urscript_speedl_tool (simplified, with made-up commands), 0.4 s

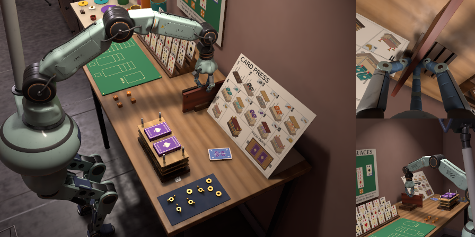R 122 973 1168, 4 99 -11, -44 12 89, 7, tips 0 -18 147, 8 5 145, -4 5 146. Base. Camera 1079, 0 71 71, 100 0 0

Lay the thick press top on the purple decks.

speedl(in_tool([0.001, -0.003, -0.018, 0.00, 0.00, 0.00]), a=5)
rq_move(201)
set_thumb([0.000, 0.032, -0.026])
set_index([-0.032, -0.018, -0.040])
set_middle([0.034, -0.021, -0.046])
set_base([0.000, 0.000, 0.000])
